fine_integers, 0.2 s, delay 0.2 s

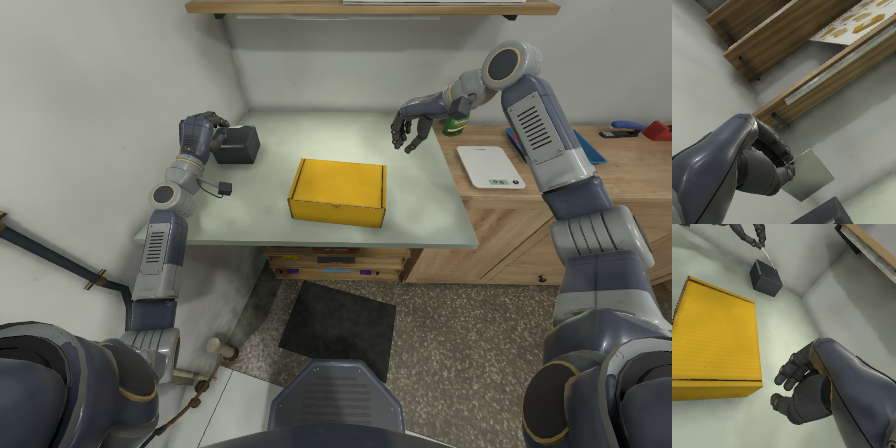R 611 -152 159, 7 9 -99, 59 80 11, 10, tips 15 34 124, 21 59 125, 4 60 125, -12 60 121, -28 62 109. L 674 307 162, 93 -14 -34, -33 8 -94, 0, tips 15 -41 124, 21 -52 124, 4 -51 126, -12 -48 121, -27 -49 109. Base. Camera 108 2 507, 60 1 -80, 2 -100 0
61057,-15155,15931,9707,29459,1580,1029,1521,3397,12443,2068,5898,12525,370,5955,12527,-1240,6001,12118,-2805,6170,10942,67380,30672,16213,-13428,16020,-11004,0,1511,-4062,12364,2076,-5229,12449,446,-5055,12576,-1244,-4817,12088,-2739,-4919,10945,0,0,0

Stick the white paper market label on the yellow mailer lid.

60614,-14472,15814,9752,29570,1312,1068,1518,3366,12450,2116,5913,12535,371,5974,12536,-1240,5982,12111,-2796,6227,10940,64221,23960,16517,-13293,16217,-11125,4,1587,-5145,11973,2002,-4776,12267,469,-4622,12347,-1241,-4797,12078,-2743,-4913,10945,22,-3,-2
